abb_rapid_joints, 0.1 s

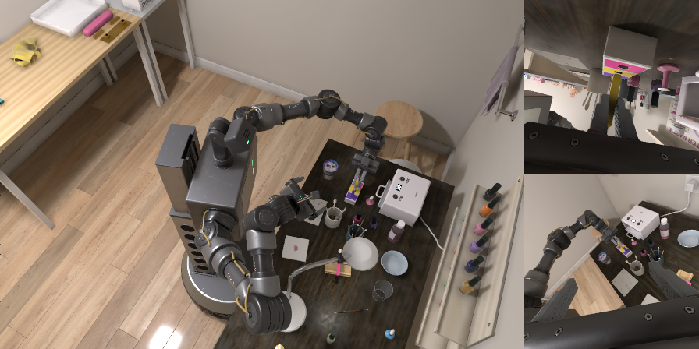R joints 125 45 -57 138 -67 19 -7, 367 -98 449, 41 69 -60, 68 -66 -31, 110. L joints 80 37 -93 59 -68 64 11, 564 217 79, -27 -88 -40, 96 -29 0, 11. Torso joints 605. Base. Camera 347 -784 1583, -11 54 -83, 98 18 -2
T_ROB_R: MoveAbsJ [125.3,45.1,-56.6,138.0,-66.7,19.4,-6.6], vmax, fine, tool0;
T_ROB_R: g_MoveTo 110.0;
T_ROB_L: MoveAbsJ [80.3,37.3,-92.9,59.2,-67.9,64.1,11.3], vmax, fine, tool0;
T_ROB_L: g_MoveTo 10.7;
Set_torso [605.1];
Set_base [0.0,0.0,0.0];

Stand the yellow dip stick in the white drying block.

T_ROB_R: MoveAbsJ [125.3,45.2,-56.6,138.0,-66.7,19.4,-6.6], vmax, fine, tool0;
T_ROB_L: MoveAbsJ [79.7,36.7,-93.8,58.1,-67.2,64.4,10.6], vmax, fine, tool0;
T_ROB_L: g_MoveTo 0.0;
